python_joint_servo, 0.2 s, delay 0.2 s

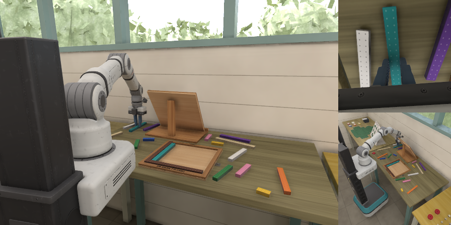R joints -9 70 53 0 57 20, 771 112 22, 0 0 -100, -19 -98 0, 20. Torso joints 565. Base. Camera -539 -412 440, 94 23 -24, 23 -97 -2
arm.servo_j([-0.154, 1.223, 0.925, 0.005, 0.992, 0.342])
arm.gripper.move(0.020)
torso.move(0.565)
base.move(0.000, 0.000, 0.000)

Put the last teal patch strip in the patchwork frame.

arm.servo_j([-0.155, 1.173, 0.967, 0.005, 1.000, 0.387])
arm.gripper.move(0.000)
